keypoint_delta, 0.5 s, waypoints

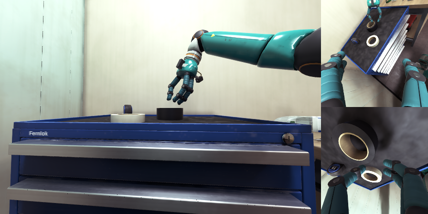R 50 -46 402, -43 90 3, 44 24 -86, 39, tips 0 -29 145, 12 28 147, -12 28 147. L -267 -224 127, 46 65 61, 44 43 -79, 126, tips 0 75 145, 12 -74 147, -12 -74 147. Camera 40, 0 -3 100, 100 0 0

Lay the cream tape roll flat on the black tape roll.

R447481459511505513562517551t500500500i500500500m500500500 L500500500
